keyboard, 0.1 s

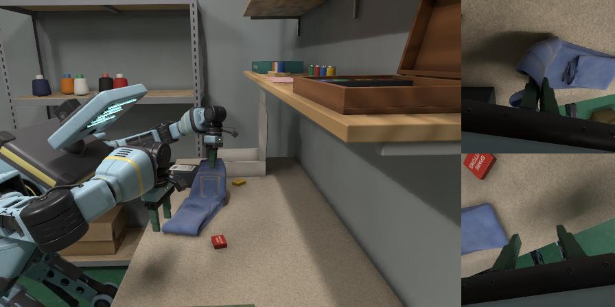R -205 447 881, 2 100 10, -27 10 -96, 60. L -78 414 1307, -6 98 -19, -27 -20 -94, 7. Base. Camera 561, 0 27 96, 100 1 0

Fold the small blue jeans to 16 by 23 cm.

L> a2 r4 s8 i1 l1 x3
